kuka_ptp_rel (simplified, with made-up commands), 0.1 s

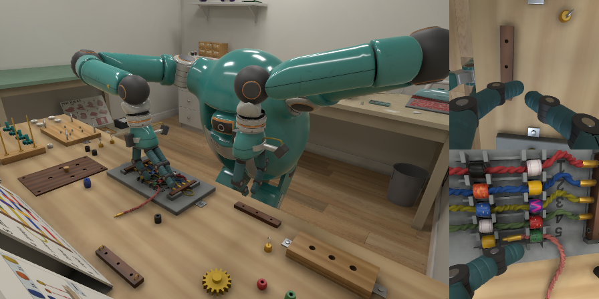R joints 116 53 -77 114 95 -78 -3, 441 -30 40, 0 14 -99, 1 99 14, 84, tips 0 -9 140, 12 82 143, -12 104 128. L joints 149 90 -114 131 -69 77 62, 381 243 93, -7 0 -100, 100 0 -7, 48, tips 0 9 145, 12 -9 146, -12 -103 128. Torso joints 358. Base. Camera 851 517 434, -73 -54 -42, -60 80 4

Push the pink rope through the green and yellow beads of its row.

R: PTP_REL {A1 -0.12, A2 -0.24, A3 -0.09, A4 0.30, A5 -0.31, A6 0.13, A7 0.52}
R: GRIP(85.1)
R: SET_thumb({thumb_x 0.0, thumb_y -0.2, thumb_z 0.9})
L: GRIP(48.4)
